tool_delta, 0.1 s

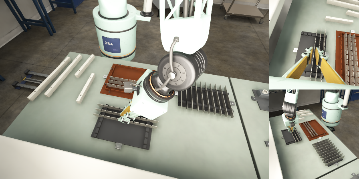R -28 513 252, -41 91 8, 20 0 98, 13. Camera 581, 2 79 61, 100 -3 0

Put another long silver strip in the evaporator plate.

R498500505500500500500
